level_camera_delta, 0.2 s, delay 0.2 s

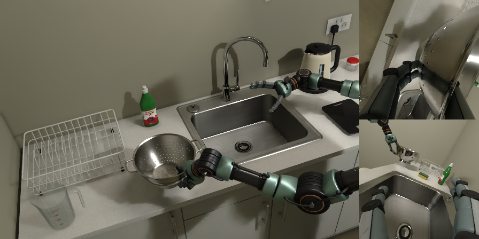R 275 970 1318, -90 7 -43, -42 -42 80, 126, tips 0 -75 146, 12 74 147, -12 74 147. L -93 999 891, -44 78 44, -55 -62 56, 0, tips 0 9 145, 12 -4 146, -12 -5 146. Camera 2021, -7 62 78, 99 10 0

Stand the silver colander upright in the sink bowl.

R500500500500500500500 L500486500502500502500t500480489i500515492m500516491
